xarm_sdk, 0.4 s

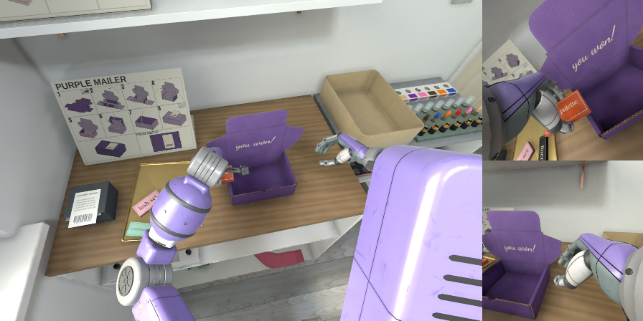R 560 -177 964, 26 56 -78, 97 -15 21, 26, tips 15 27 125, 21 67 126, 4 68 125, -13 67 121. L 595 140 922, 0 0 -100, -100 7 0, 50, tips 15 -13 124, 22 -78 125, 4 -79 125, -12 -79 122. Base. Camera 198 154 1548, 56 -13 -82, -22 -98 0
right.set_servo_cartesian([559.9, -177.3, 963.9, 164.8, -35.7, 90.4])
right.set_gripper_position(229)
right.move_thumb(14.7, 26.6, 124.7)
right.move_index(20.9, 67.4, 126.0)
right.move_middle(3.7, 67.5, 125.4)
right.move_ring(-12.5, 67.5, 121.5)
left.set_servo_cartesian([594.6, 140.3, 921.6, -180.0, 0.1, -94.2])
left.set_gripper_position(446)
left.move_thumb(15.1, -13.1, 124.2)
left.move_index(21.8, -78.1, 125.0)
left.move_middle(4.1, -78.8, 125.3)
left.move_ring(-12.3, -78.5, 121.7)
base.move(0.0, 0.0, 0.0)

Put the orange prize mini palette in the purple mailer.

right.set_servo_cartesian([593.8, -201.4, 987.0, 162.8, -48.1, 89.0])
right.move_thumb(14.7, 26.7, 124.7)
right.move_index(20.8, 67.5, 126.0)
right.move_middle(3.7, 67.6, 125.3)
right.move_ring(-12.5, 67.6, 121.5)
left.set_servo_cartesian([596.3, 38.7, 921.0, -180.1, 0.0, -92.3])
left.set_gripper_position(313)
left.move_thumb(16.1, -26.1, 123.2)
left.move_index(21.6, -71.5, 124.2)
left.move_middle(4.2, -76.3, 124.9)
left.move_ring(-12.2, -76.1, 121.4)
base.move(0.0, -0.1, 0.0)
